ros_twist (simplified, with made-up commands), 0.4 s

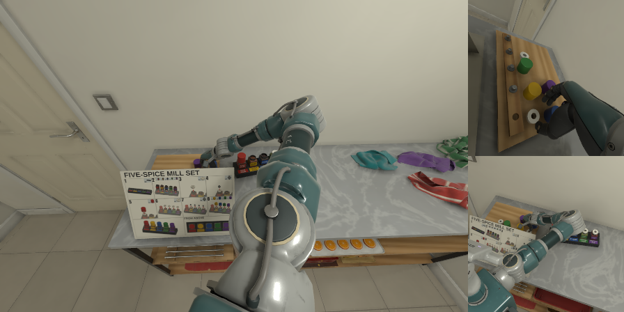R 385 -544 81, 1 -1 -100, 95 -30 1, 43, tips 15 18 124, 23 76 125, 7 76 126, -10 40 66, -21 38 59. Base. Head -70 45. Camera 79 -84 709, 24 -67 -71, -94 -34 0

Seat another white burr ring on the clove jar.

twist: {linear: {x: 0.000, y: 0.000, z: -0.087}, angular: {x: 0.03, y: 0.01, z: 0.00}}
gripper: {position: 0.043}
thumb: {thumb_x: 0.000, thumb_y: 0.000, thumb_z: 0.000}
index: {index_x: 0.000, index_y: 0.000, index_z: 0.000}
middle: {middle_x: 0.000, middle_y: 0.000, middle_z: 0.000}
ring: {ring_x: 0.000, ring_y: 0.000, ring_z: 0.000}
little: {little_x: 0.000, little_y: 0.000, little_z: 0.000}
cmd_vel: {linear: {x: 0.000, y: 0.000}, angular: {z: 0.000}}
head: {pan: 0.00, tilt: 0.00}
